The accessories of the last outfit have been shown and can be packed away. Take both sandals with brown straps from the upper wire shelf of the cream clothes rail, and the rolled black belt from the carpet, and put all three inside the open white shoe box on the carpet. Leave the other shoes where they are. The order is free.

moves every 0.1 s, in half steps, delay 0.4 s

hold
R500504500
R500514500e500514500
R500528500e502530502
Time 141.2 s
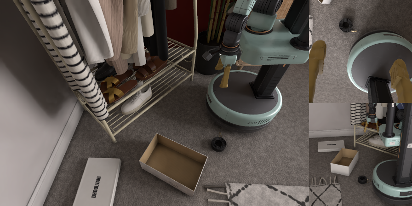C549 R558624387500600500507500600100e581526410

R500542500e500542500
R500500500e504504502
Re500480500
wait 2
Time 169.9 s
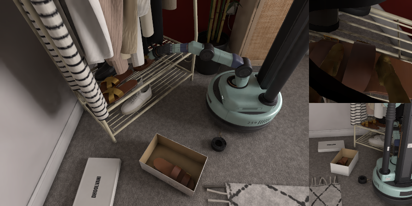C549 R467656488436551558567501574052e554630444

hold
hold
hold
hold
hold
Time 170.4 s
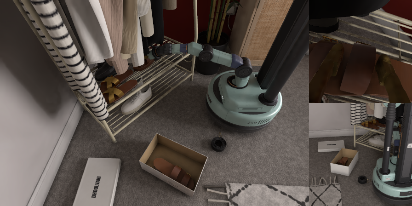C549 R467656488436550558567501574052e554630444

hold
hold
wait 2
R500498500
R507486492
R513472485
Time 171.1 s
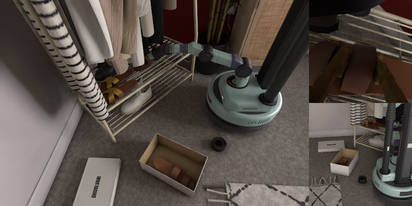C549 R467657488436551558568501574030e554630444

R526466472
R541476457
R556484442
R567490429
R574492421
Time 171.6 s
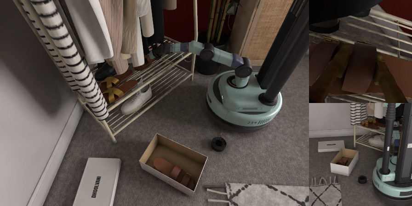C549 R469653486436551558567501574029e557623442

R572494415498496498500
R557496408498488496500
R533498400498480494500
R509500400499472492500
R489500405499464490500
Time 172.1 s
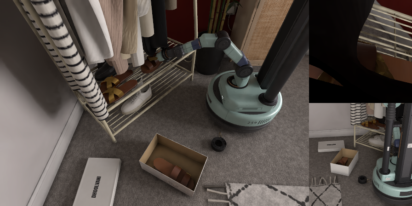C549 R485649469435550558567501574029e574605433

R476500410499462490500
R476500410501462490500
R483502409501462490500
R489504407501460490500
R495508405501460492500
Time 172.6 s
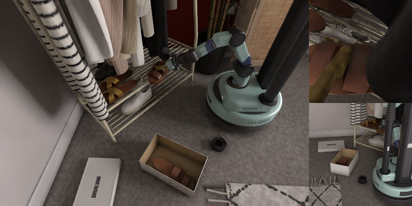C549 R489649444427555541548498588029e579602429

R501514404503460492500
R507520404503462490500
R509526404503462490500
R511532405503460492500
R513538405503460492500
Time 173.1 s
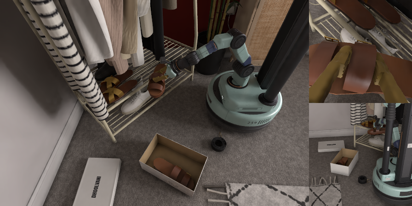C549 R486651420422561516515494599028e579603425

R517542405503460490500
R517544405505462490500
R519548405505462492500
R523552403503460492500
R525556406503460490500
